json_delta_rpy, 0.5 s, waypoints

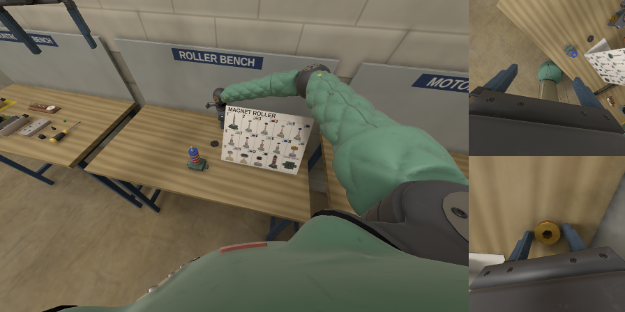R 936 -195 13, -1 0 -100, 98 -22 -1, 62. L 686 237 589, 0 0 -100, 0 -100 0, 110. Base. Head -18 53. Camera 138 -21 733, 57 -19 -80, -31 -95 0

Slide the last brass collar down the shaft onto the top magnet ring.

{"right": {"position": {"x": 0.4, "y": 0.1, "z": 0.2}, "rotation": {"roll": -0.1, "pitch": -0.2, "yaw": 0.0}, "grip": 0.33}, "left": {"position": {"x": -0.4, "y": 0.0, "z": 0.2}}, "base": {"forward": 0.2, "left": 0.1, "turn_left": 0.0}}
